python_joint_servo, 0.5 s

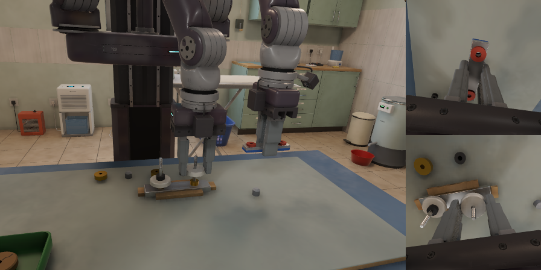R joints -31 55 25 64 0 37 30, 472 57 61, -1 0 -100, 0 100 0, 39. L joints 1 28 56 60 0 36 -90, 487 198 102, 0 0 -100, 100 1 0, 19. Torso joints 837. Base. Camera 952 -72 308, -90 26 -34, 26 96 6
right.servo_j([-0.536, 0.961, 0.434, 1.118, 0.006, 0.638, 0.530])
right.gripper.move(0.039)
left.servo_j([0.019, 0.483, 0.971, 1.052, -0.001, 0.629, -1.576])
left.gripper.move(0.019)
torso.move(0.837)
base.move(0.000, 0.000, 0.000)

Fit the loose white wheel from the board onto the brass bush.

right.servo_j([-0.538, 1.006, 0.437, 1.091, 0.000, 0.611, 0.536])
right.gripper.move(0.029)
left.gripper.move(0.000)
